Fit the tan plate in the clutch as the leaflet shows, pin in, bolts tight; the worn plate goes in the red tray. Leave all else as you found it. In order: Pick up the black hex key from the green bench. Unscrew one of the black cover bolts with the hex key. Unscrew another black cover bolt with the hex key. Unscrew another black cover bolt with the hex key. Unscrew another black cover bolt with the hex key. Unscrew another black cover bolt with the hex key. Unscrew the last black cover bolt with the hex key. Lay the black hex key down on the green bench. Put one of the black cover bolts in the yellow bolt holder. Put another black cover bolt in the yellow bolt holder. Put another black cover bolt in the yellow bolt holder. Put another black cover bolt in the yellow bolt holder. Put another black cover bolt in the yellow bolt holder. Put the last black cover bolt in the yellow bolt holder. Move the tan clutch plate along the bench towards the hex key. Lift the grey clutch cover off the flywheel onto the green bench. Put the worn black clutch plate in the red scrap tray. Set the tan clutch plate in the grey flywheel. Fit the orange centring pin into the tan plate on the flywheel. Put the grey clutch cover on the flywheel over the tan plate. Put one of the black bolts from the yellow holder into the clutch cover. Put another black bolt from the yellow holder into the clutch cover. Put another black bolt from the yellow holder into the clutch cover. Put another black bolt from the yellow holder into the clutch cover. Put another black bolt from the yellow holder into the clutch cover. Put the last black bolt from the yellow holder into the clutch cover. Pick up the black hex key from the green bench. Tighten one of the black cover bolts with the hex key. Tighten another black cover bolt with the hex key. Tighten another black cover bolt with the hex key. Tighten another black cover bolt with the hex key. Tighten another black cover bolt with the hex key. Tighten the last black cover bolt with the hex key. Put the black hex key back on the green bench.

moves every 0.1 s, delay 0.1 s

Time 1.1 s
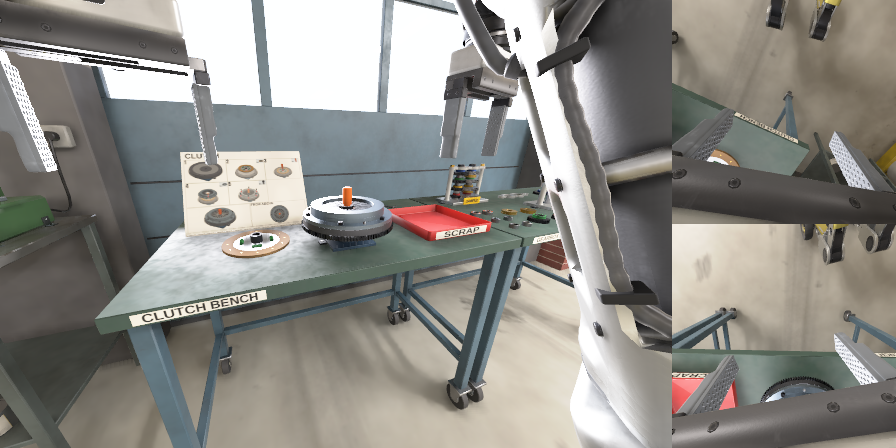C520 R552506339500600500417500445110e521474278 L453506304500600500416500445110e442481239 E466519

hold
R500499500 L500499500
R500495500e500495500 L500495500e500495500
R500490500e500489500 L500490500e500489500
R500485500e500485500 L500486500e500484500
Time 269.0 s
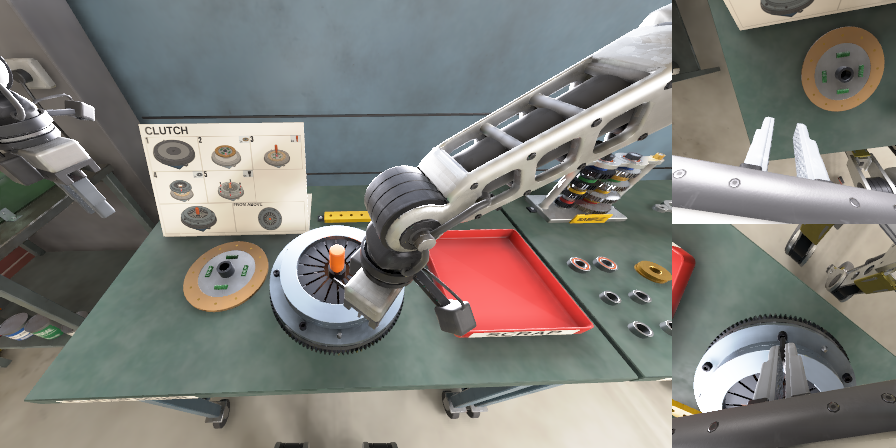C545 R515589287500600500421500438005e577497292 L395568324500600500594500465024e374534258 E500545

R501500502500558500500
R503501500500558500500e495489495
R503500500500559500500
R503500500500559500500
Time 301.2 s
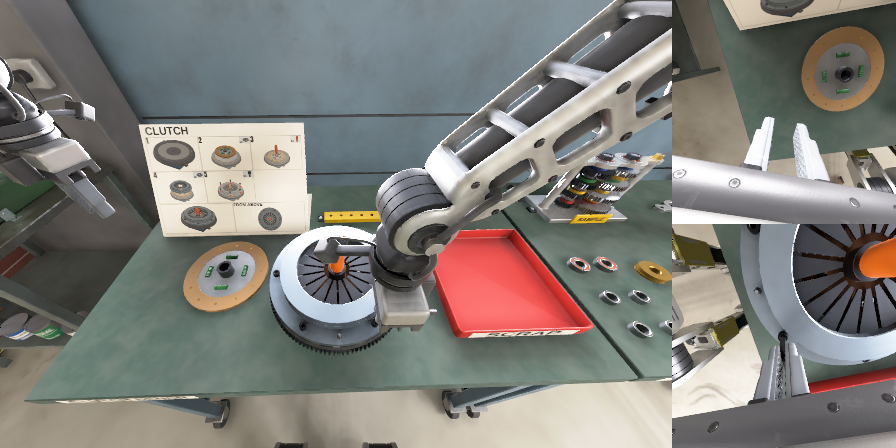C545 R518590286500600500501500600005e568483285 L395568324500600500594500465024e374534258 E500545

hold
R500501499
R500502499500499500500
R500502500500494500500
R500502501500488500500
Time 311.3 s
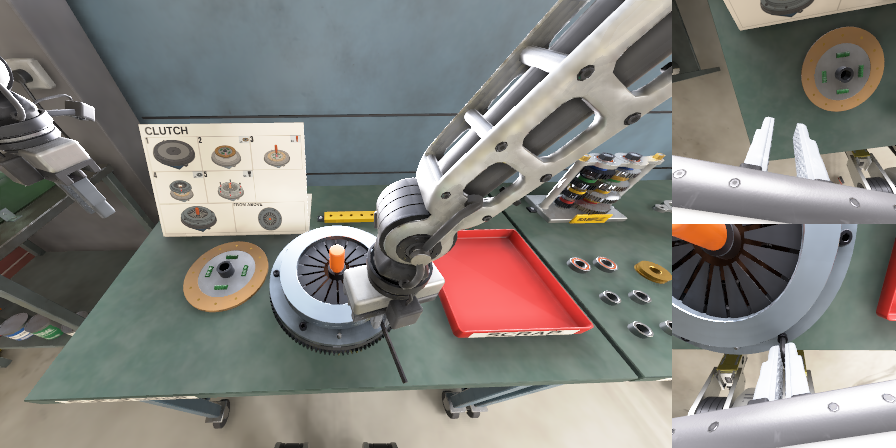C545 R517591284499600500597501525005e552474277 L395568324500600500594500465024e374534258 E500545

R500492500500507500500
R499494500500524500500
R497499500500540500500
R496501501500547500500
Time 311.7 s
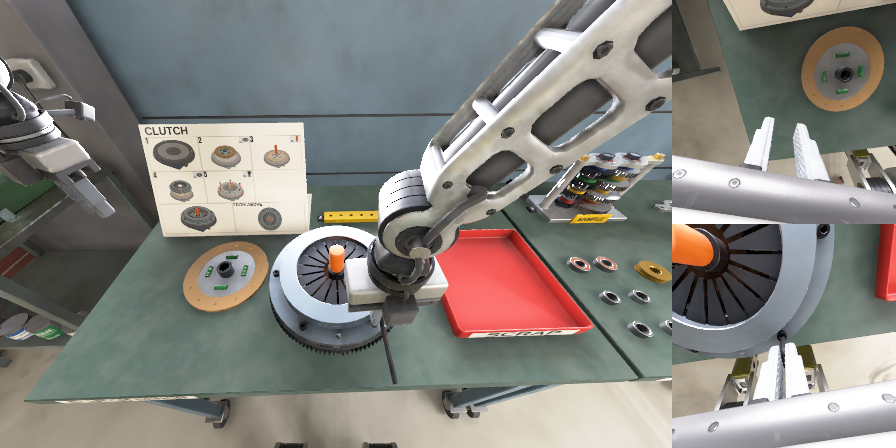C545 R516589284499600500600501500005e552472275 L395568324500600500594500465024e374534258 E500545

R497502501500549499500
R498502502500549499500
R498501502501545500500
R499500501501528500500
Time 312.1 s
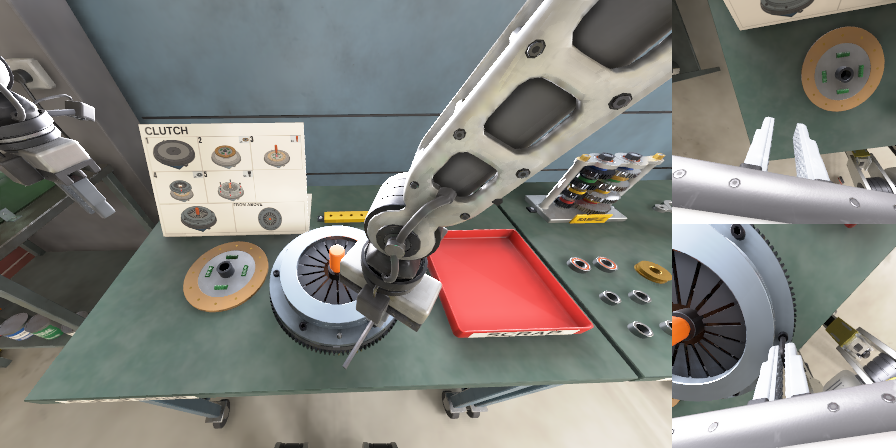C545 R515590285500600501569501427005e540469268 L395568324500600500594500465024e374534258 E500545

R500500500500510500500
hold
hold
R500500500500499500500
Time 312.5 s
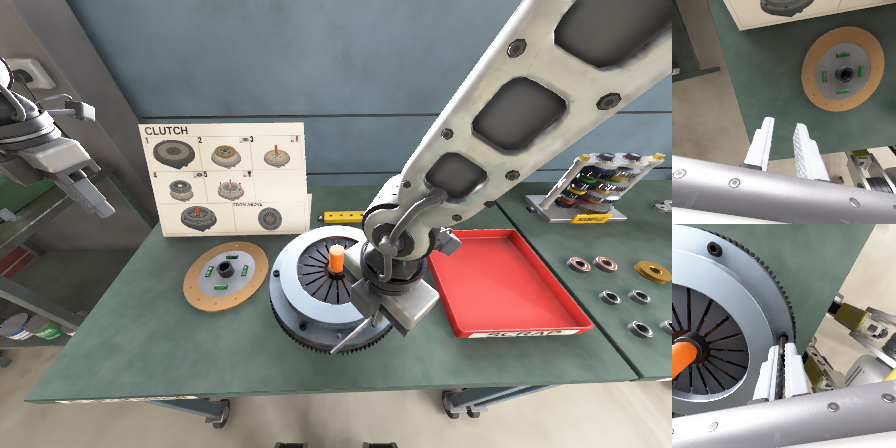C545 R515590285500600501562501421005e539469268 L395568324500600500594500465024e374534258 E500545

R500502500500497500500
R500504500499495500500
R500504500499494500500
R500500500500501500500
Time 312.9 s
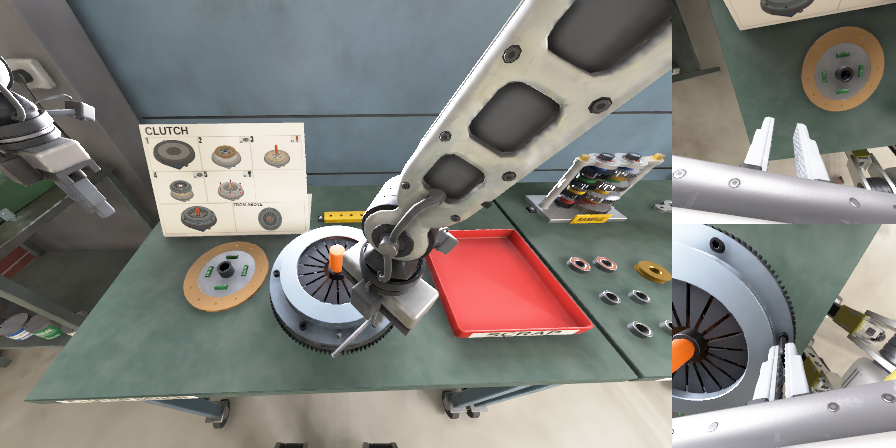C545 R515590285500600500566500425005e539470269 L395568324500600500594500465024e374534258 E500545

R500500500500503500500
hold
hold
hold
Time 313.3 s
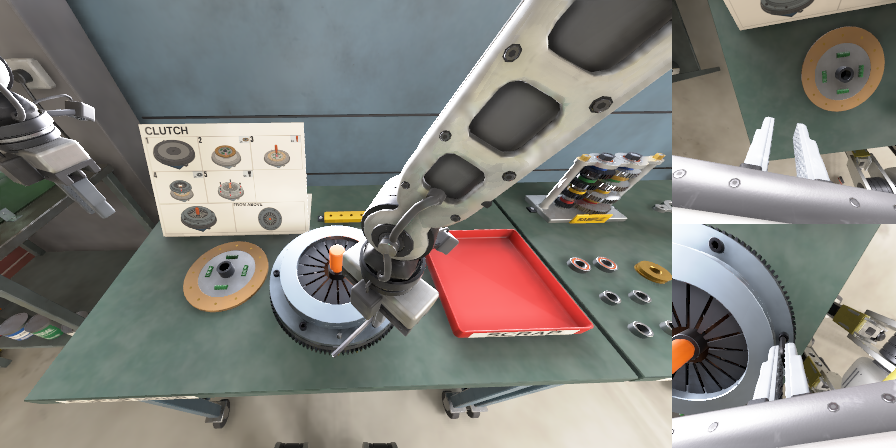C545 R515590285500600500565500424005e539469268 L395568324500600500594500465024e374534258 E500545

hold
R501497500500499500500
R501495499
R500498499499502502500
R499502500497504503500
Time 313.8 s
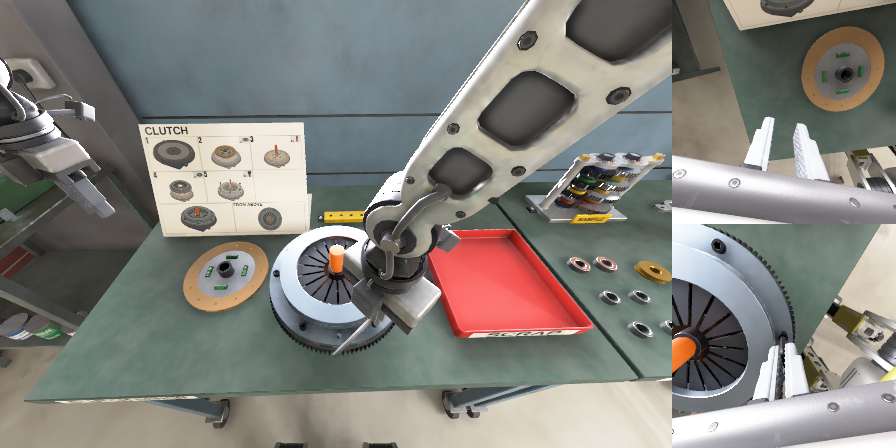C545 R515589285499600500564501423005e541469268 L395568324500600500594500465024e374534258 E500545

R500503500497503502500
hold
hold
hold
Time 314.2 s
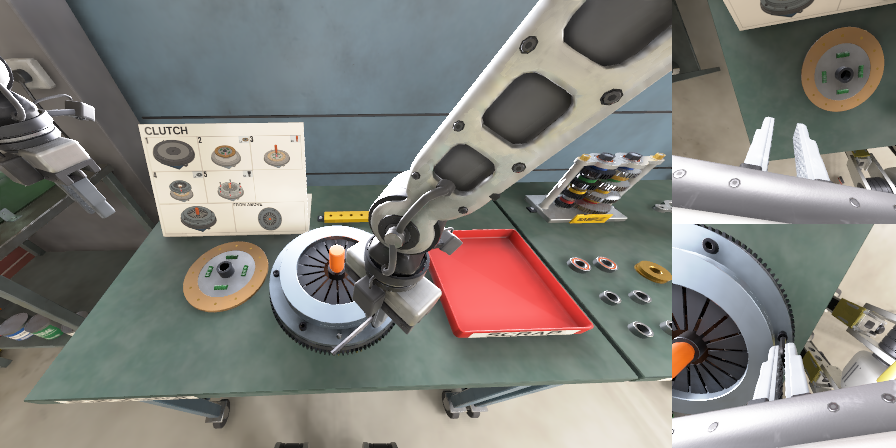C545 R515590285497600497562500422005e543470270 L395568324500600500594500465024e374534258 E500545

hold
R499501500500499501500
R499501500501494501500
R500501500500488500500
R500501499500485500500
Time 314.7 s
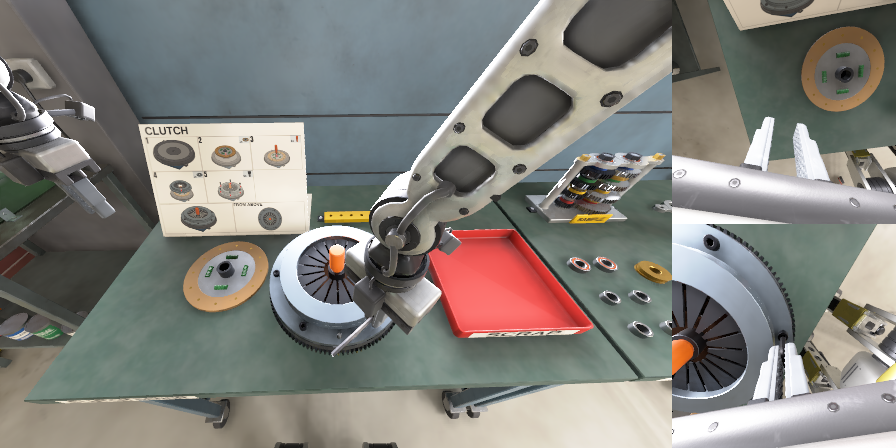C545 R515590285496600497567501426005e544470271 L395568324500600500594500465024e374534258 E500545

R501501499500485500500
R501501499500486500500
R501501499500486500500
R501501499500485500500
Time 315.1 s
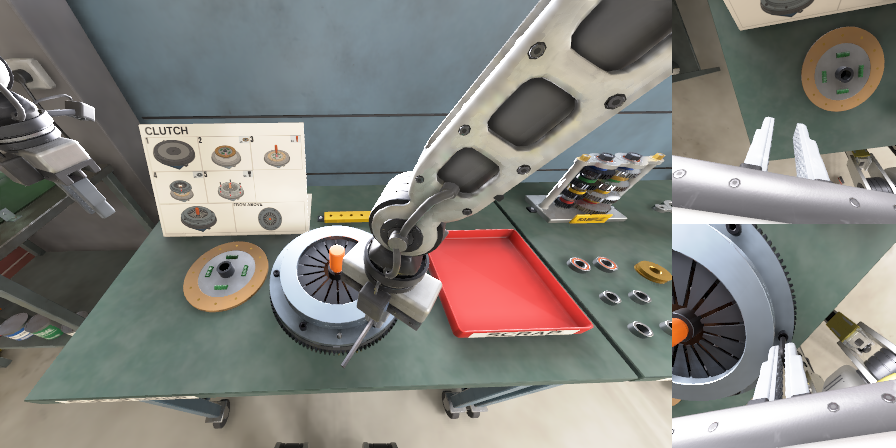C545 R515590285497600497580501440005e545471272 L395568324500600500594500465024e374534258 E500545

R501501499499485500500
R501501500499485500500
R501501500500485500500
R501501499500485500500
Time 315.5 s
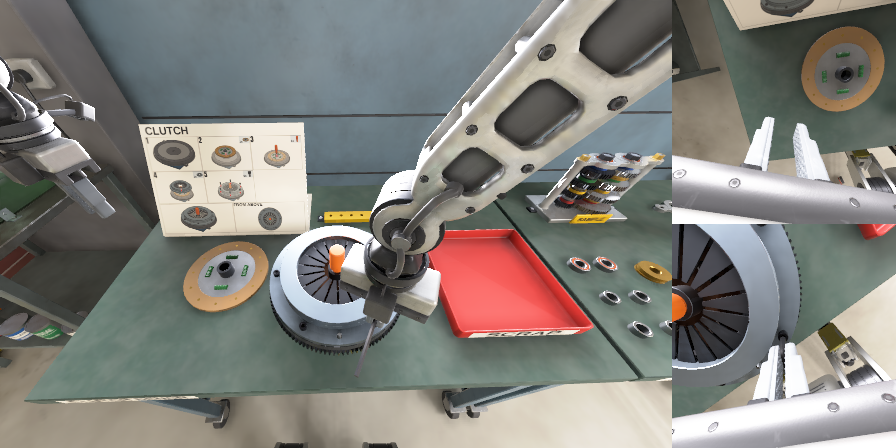C545 R515590284498600496592500460005e548472274 L395568324500600500594500465024e374534258 E500545

R501501499500485500500
R501501499500485500500
R501501499500485500500
R502501499499485500500
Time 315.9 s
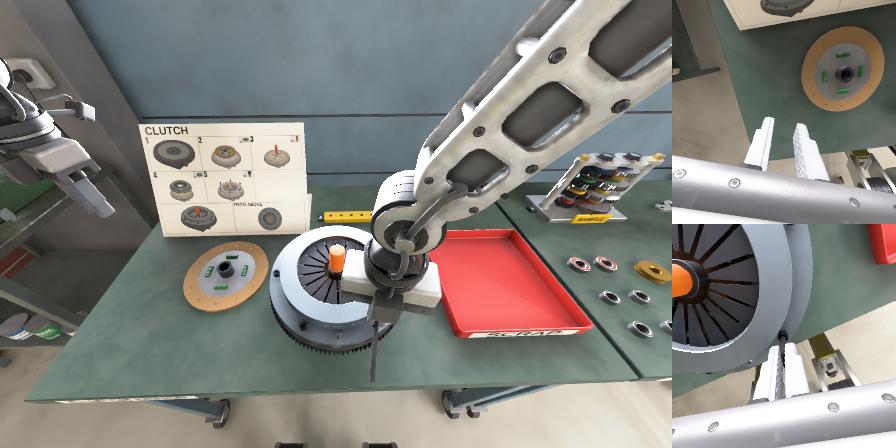C545 R515590284499600496598501482005e550472275 L395568324500600500594500465024e374534258 E500545

R502501500499486500500
R501501500500486500500
R501502500500485500500
R501502500500485500500
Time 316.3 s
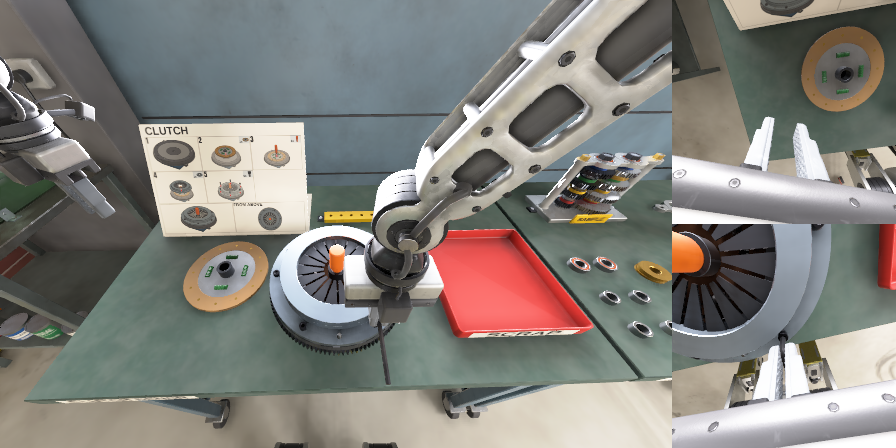C545 R516590284500600496600501506005e553474278 L395568324500600500594500465024e374534258 E500545

R502502500500486500500
R501502499500489500500
R501502499499493499500
R501502499499495499500
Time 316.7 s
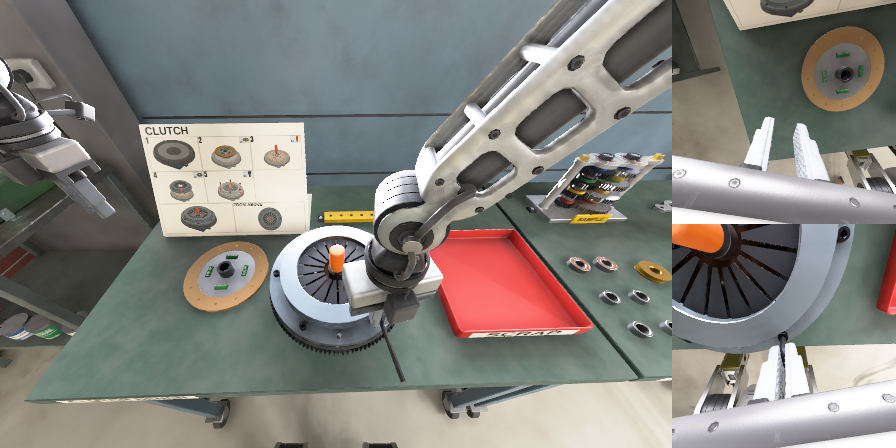C545 R516590284500600496597501525005e555475279 L395568324500600500594500465024e374534258 E500545

R501502500500495500500
R501502500500495500500
R501502500499495500500
R501502500499491500500
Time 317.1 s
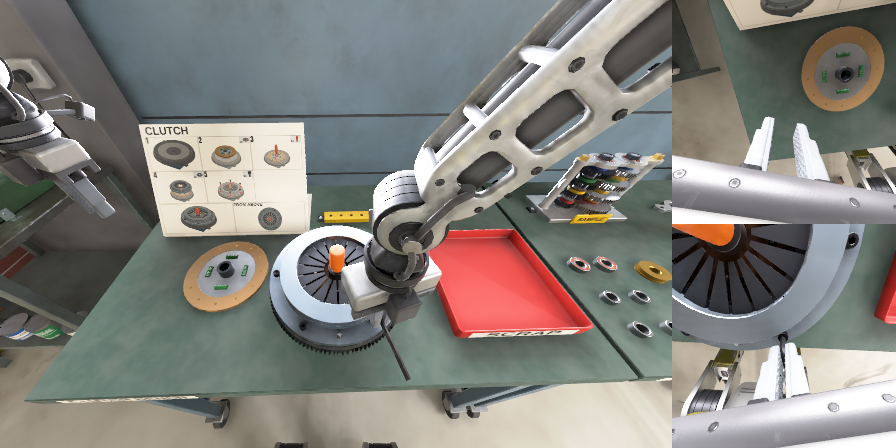C545 R516590284501600496595501532005e556476280 L395568324500600500594500465024e374534258 E500545

R502502500500487500500
R502502499500486499500
R502502499500487499500
R501502500500495500500
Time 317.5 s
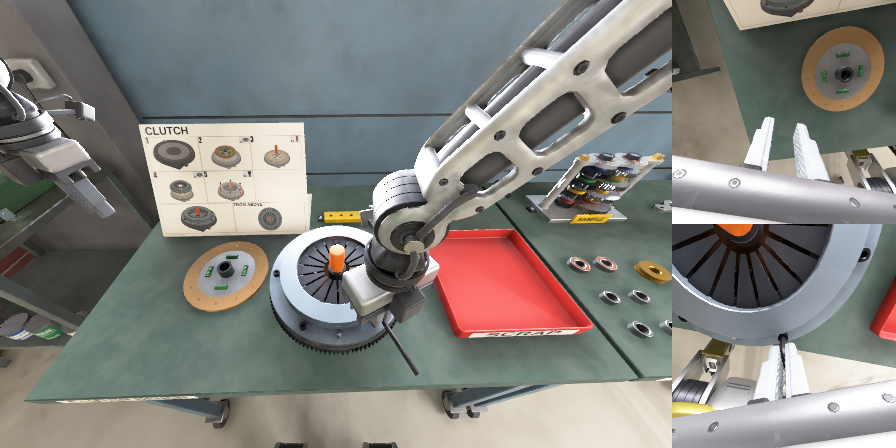C545 R517590284502600496587500549005e557477281 L395568324500600500594500465024e374534258 E500545

R501503499499504500500
hold
hold
R501499499500501499500
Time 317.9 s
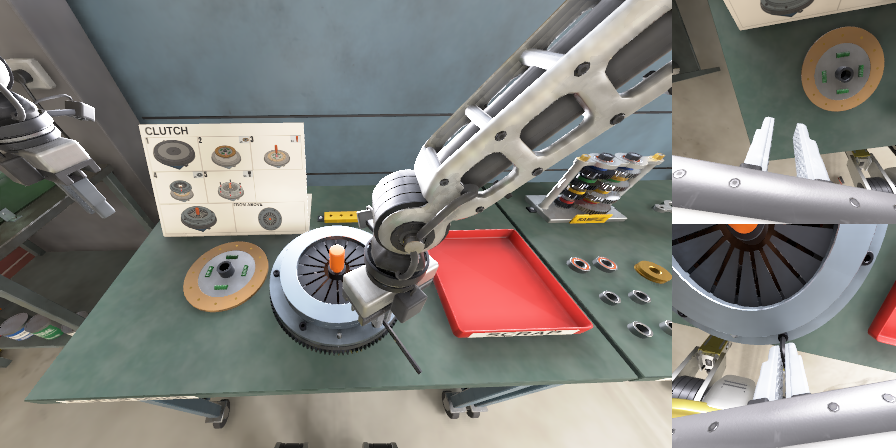C545 R517590285501600496587501549005e558477281 L395568324500600500594500465024e374534258 E500545

R501495499500502500500
R499496500502503501500
R499501500503504502500
R500502500503503501500
